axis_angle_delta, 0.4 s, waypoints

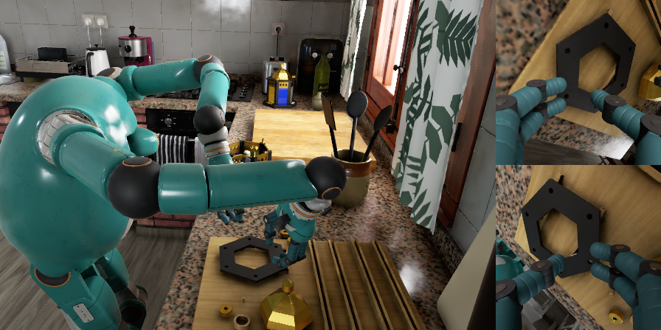R 459 -396 91, -22 42 -88, 42 -77 -47, 24, tips 0 -21 145, 12 20 146, -12 20 147. L 385 -261 91, 23 -42 -88, 42 -77 47, 24, tips 0 21 145, 12 -20 146, -12 -20 146. Base. Camera 302 -1084 580, 12 91 -40, 99 -12 3

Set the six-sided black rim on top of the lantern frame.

right position: -0.5 1.0 -5.4; rotation: -0.46 0.18 -0.87 0.5; gripper: 2.4; thumb: 0.0 0.0 0.0; index: 0.0 0.0 0.0; middle: 0.0 0.0 0.0
left position: 0.6 -0.9 -5.3; rotation: 0.16 0.98 -0.10 0.3; gripper: 2.3; thumb: 0.0 0.0 0.0; index: 0.0 0.0 0.0; middle: 0.0 0.0 0.0
base: 0.0 0.0 0.0
